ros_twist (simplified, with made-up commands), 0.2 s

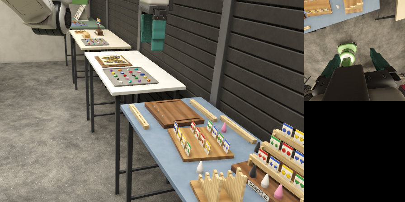R 585 -295 525, 0 0 -100, 0 -100 0, 94. Base. Camera 373 -1017 671, 27 88 -38, 96 -27 5

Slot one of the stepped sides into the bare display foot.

twist: {linear: {x: 0.000, y: 0.000, z: 0.000}, angular: {x: 0.00, y: 0.00, z: 0.00}}
gripper: {position: 0.094}
cmd_vel: {linear: {x: 0.186, y: 0.009}, angular: {z: 0.07}}
